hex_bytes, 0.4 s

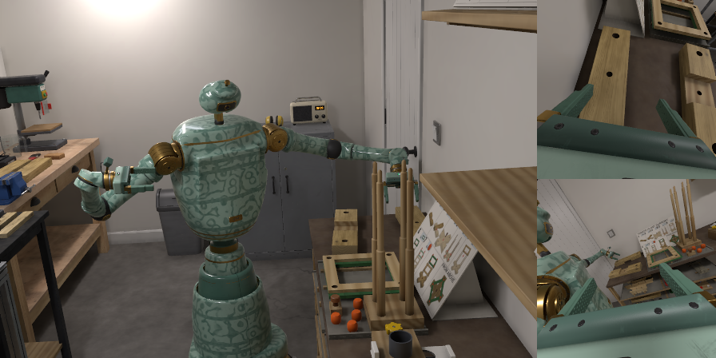R -440 534 1812, 99 7 14, 12 23 -97, 110. L 499 796 2161, -6 67 -74, -99 2 10, 110. Base. Camera 911, -2 30 95, 100 7 0

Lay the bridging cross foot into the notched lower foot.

8008008008008008000006D570482C86476C76A000800800800
